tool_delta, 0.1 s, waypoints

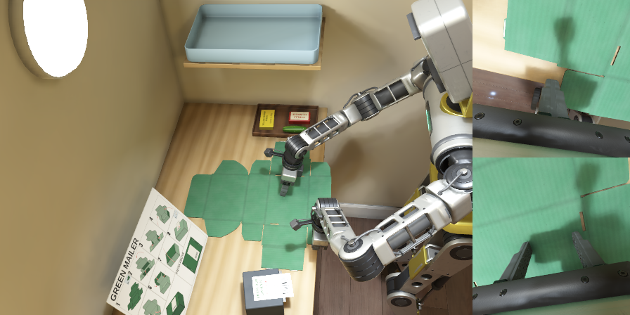R 23 1404 1111, -22 97 4, 17 0 99, 66. L 108 1398 849, -14 99 2, 14 0 99, 0. Base. Camera 1421, -8 74 66, 99 11 0

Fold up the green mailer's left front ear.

R494501510500499500501 L499502509500500499500 B500500500
